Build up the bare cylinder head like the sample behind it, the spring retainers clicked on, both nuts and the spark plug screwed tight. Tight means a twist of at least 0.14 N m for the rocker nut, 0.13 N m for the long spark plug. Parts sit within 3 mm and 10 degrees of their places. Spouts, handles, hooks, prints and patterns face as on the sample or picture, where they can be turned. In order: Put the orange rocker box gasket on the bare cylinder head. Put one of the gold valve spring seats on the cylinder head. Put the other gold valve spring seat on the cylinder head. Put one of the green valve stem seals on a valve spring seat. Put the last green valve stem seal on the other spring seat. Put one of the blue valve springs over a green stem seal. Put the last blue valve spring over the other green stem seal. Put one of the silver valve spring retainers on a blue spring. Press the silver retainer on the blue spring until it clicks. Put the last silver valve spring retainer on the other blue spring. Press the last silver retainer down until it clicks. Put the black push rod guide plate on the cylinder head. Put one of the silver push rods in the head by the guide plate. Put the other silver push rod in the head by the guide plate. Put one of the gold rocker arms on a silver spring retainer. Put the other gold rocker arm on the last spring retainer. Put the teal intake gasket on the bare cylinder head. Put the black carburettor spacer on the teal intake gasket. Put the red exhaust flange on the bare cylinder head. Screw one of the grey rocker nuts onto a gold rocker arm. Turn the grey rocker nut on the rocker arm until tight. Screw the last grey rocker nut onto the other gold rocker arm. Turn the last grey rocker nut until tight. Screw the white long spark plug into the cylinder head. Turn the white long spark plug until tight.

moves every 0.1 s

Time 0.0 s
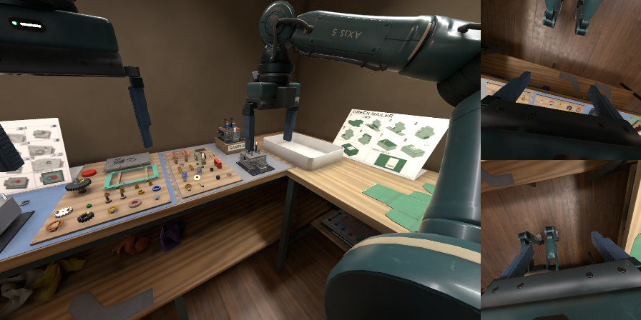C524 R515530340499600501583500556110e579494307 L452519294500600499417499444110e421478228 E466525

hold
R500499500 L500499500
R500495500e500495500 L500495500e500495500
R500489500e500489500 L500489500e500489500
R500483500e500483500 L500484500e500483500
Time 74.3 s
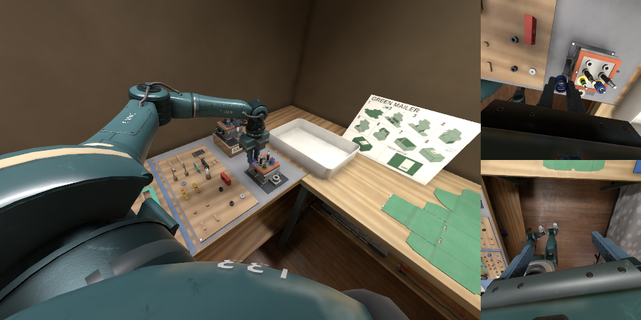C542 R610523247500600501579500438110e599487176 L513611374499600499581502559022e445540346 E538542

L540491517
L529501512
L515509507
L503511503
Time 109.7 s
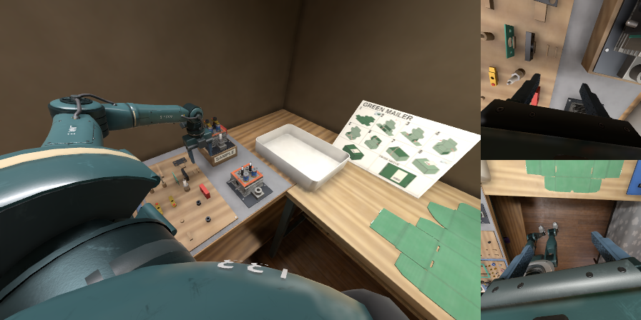C542 R610524247500600501579500438110e599488176 L452622388499600499581501559076e409542331 E538542

L454516524e500501501
L454517523
L455518523
L456522522
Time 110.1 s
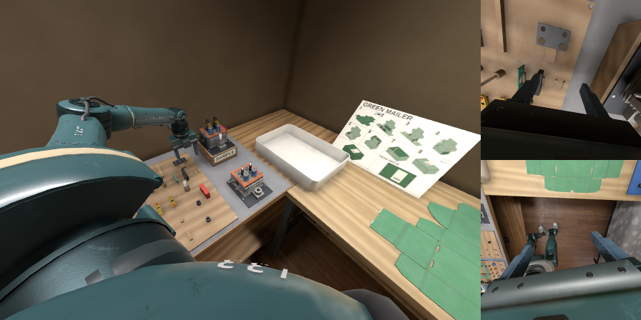C542 R610524247500600501579500438110e599488176 L435629396499600499581501559076e410544332 E538542

L460522521
L465520518
L474515513
L483509509
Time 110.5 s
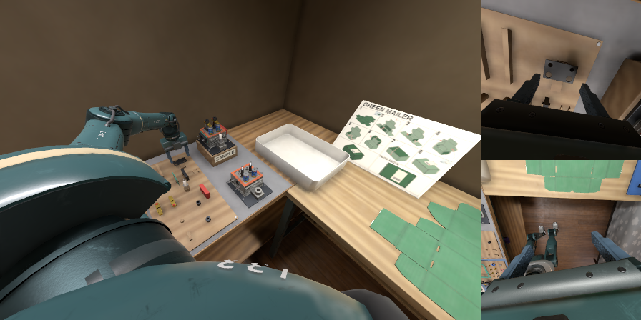C542 R610524247500600501579500438110e599488176 L420637404500600499581501559076e418550336 E538542

L492504504
hold
hold
hold
L499504501
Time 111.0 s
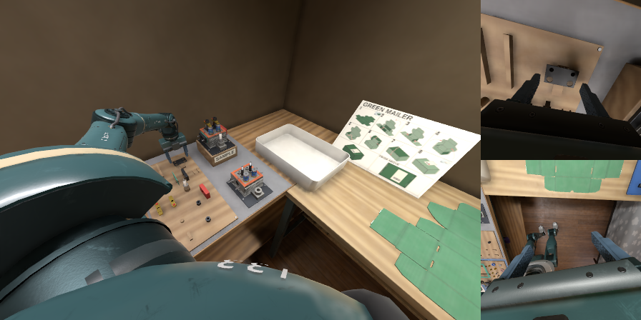C542 R610524247500600501579500438110e599488176 L418638405499600499581501559076e419552337 E538542

L499508501
L500511501
L499513501500501501500
L499512501
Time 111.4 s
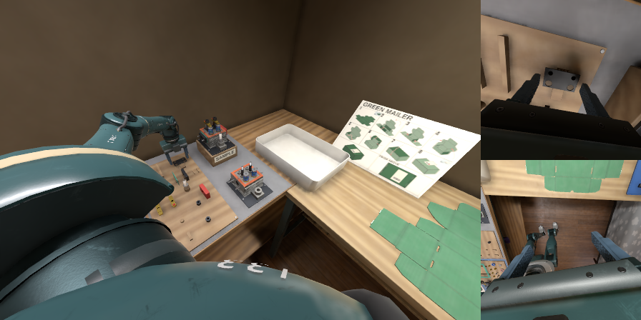C542 R610524247500600501579500438110e599488176 L418642405499600499581501559076e422555337 E538542

L500509500
L500505500
hold
hold
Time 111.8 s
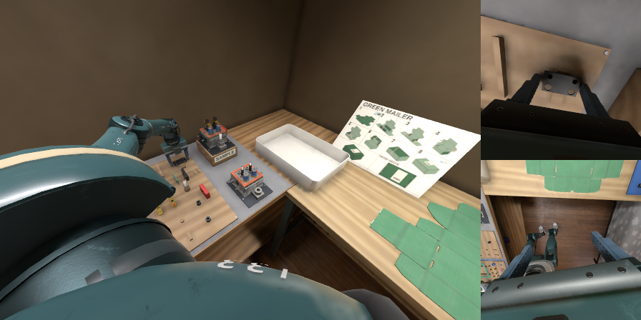C542 R610524247500600501579500438110e599488176 L418644405498600499581502558076e424557338 E538542

hold
L500499500500500500486
hold
L500500500
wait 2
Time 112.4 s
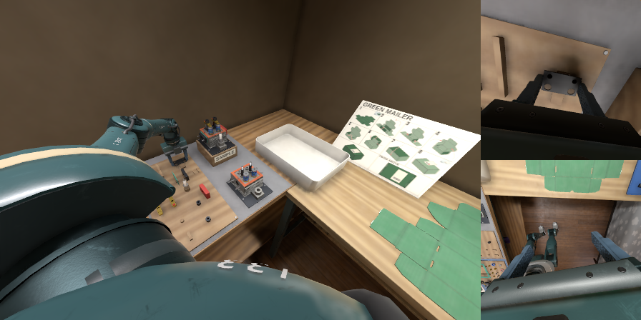C542 R610524247500600501579500438110e599488176 L418644405498600499581502558065e424557338 E538542

hold
L500500500500500500496
hold
L500497500
L501492500
L506484498
L514475494
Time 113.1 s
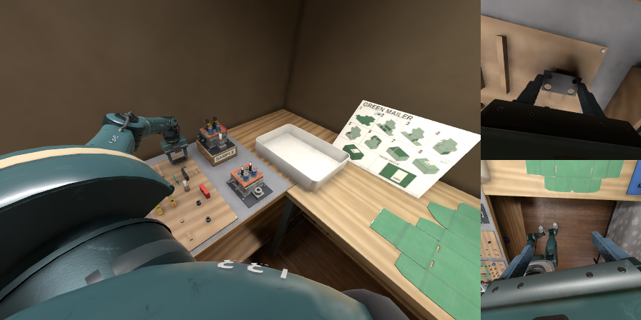C542 R610524247500600501579500438110e599488176 L419641405498600499581502558065e421554337 E538542

L525471490
L535472486
L543476483
L546480482
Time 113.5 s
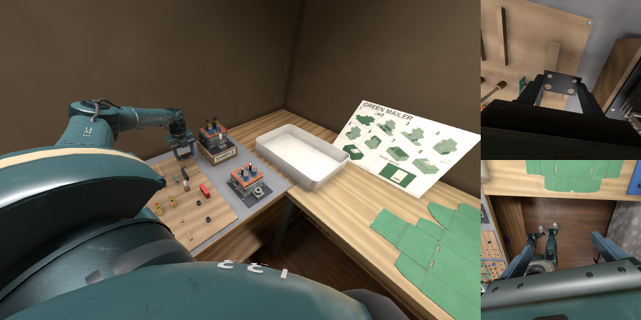C542 R610524247500600501579500438110e599488176 L432630400498600500581502559065e413545334 E538542

L548483482
L548485482e501492501
L548487482e507493506
L548488482
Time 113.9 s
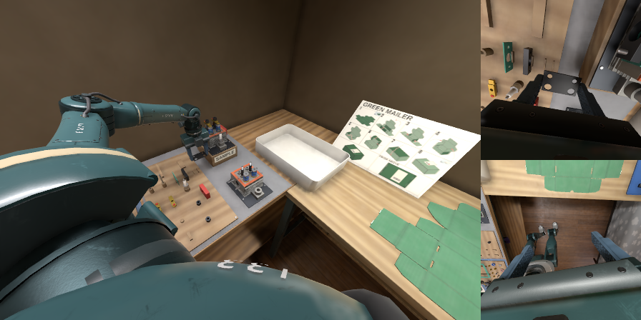C542 R610524247501600501579500438110e599488176 L452623392498600500581501559065e413542334 E538542

L549488481
L548488482
L548488482
L548487482
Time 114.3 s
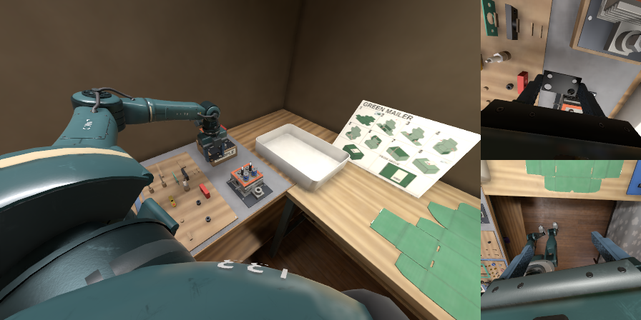C542 R610524247500600501579500438110e599488176 L469619385498600500581502559065e418541337 E538542

L548487482
L548488482
L546490483
L543493484e526496510
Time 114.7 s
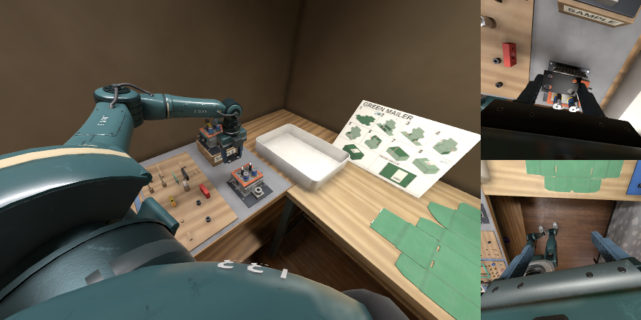C542 R610524247501600501579500438110e599488176 L491613377498600500581502559065e428540342 E538542

L535496487500500499500e522496508
L523498491e515497505
L512499495
L505499498
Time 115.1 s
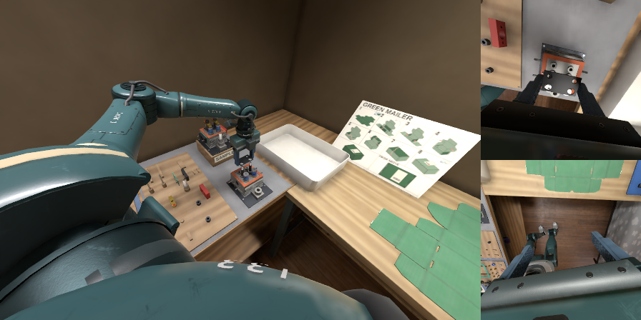C542 R610524247500600501579500438110e599488176 L502613373499600500581501559065e435539344 E538542

hold
hold
L500503501499499499500
L499505501
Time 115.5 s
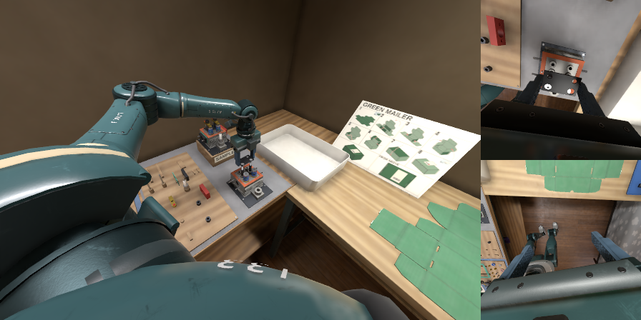C542 R610524247500600501579500438110e599488176 L502613373500600499581501559065e436539344 E538542

L499507500499500499500
L500508500
L500509500499500500500
L500509500
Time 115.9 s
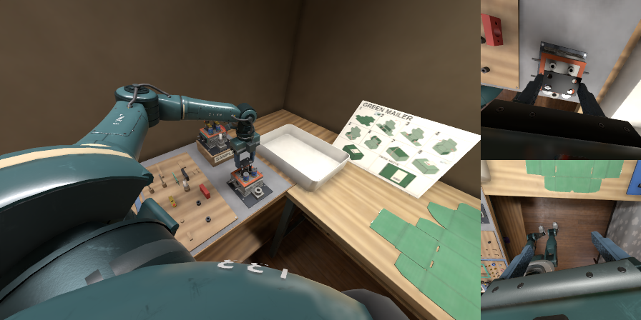C542 R610524247500600501579500438110e599488176 L502617373500600498581501559065e436541344 E538542

L500510500
L500511500
L500511500
L500510500
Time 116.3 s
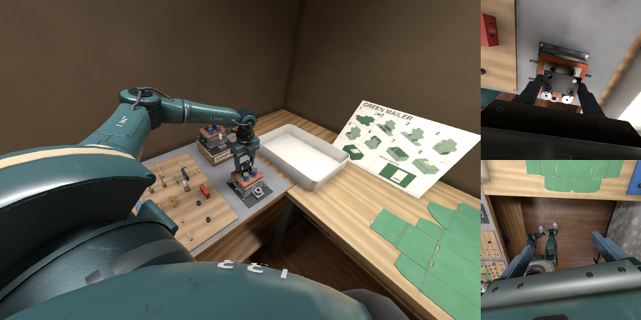C542 R610524247500600501579500438110e599488176 L502621373500600498581501559065e437542344 E538542

L500511500
L499513500
L500514500
L500514500
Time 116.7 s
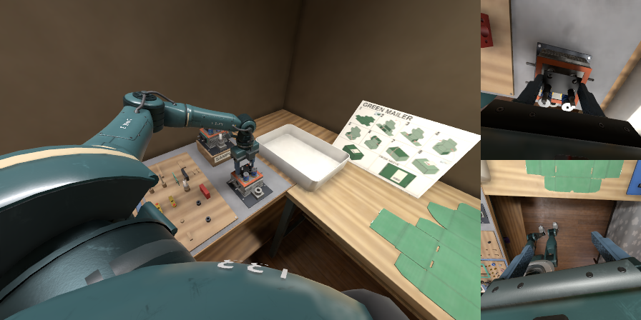C542 R610524247500600501579500438110e599488176 L502626373500600498581501559065e438544344 E538542

L500511500
L500508500
hold
hold
hold
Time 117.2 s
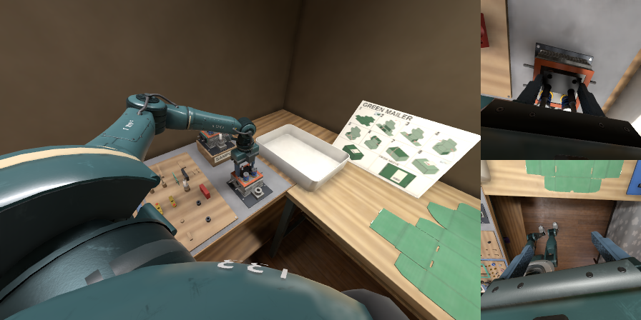C542 R610524247500600501579500438110e599488176 L502629373500600498581501559065e439546345 E538542

L500502500500500500510
L500502500500500500507
L500501500
hold
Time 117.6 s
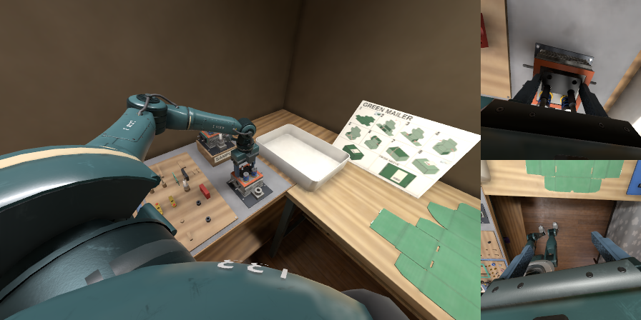C542 R610524247500600501579500438110e599488176 L502629373500600498581501559072e439546344 E538542

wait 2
L500499500
L500493500
L500485500
L500471500
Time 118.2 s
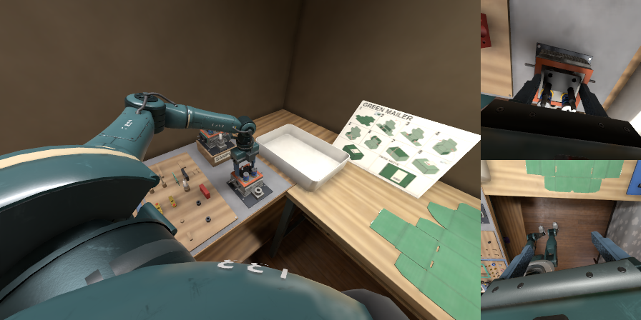C542 R610524247500600501579500438110e599488176 L502626373500600498581501559072e438545344 E538542

L498460500500500500460
L486463498501500500460
L471475495502500501460
L456490494501500501460
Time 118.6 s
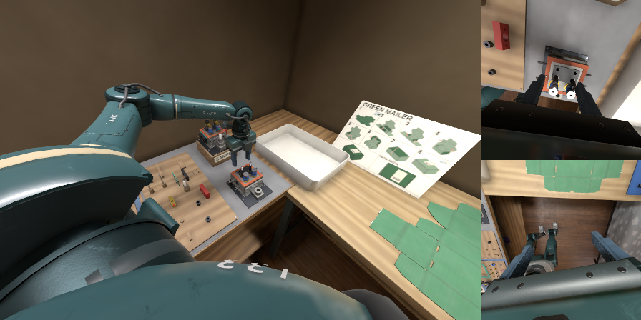C542 R610524247500600501579500438110e599488176 L496613372500600500581500559054e429540342 E538542

L448501493500500501462
L445507492
L444508491
L443507491500500500500
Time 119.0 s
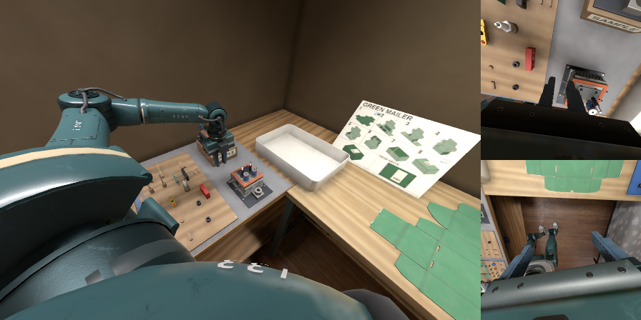C542 R610524247500600501579500438110e599488176 L474614369499600500581501559018e411540333 E538542

L444506491
L444506491
L444506492
L444506492e472501464
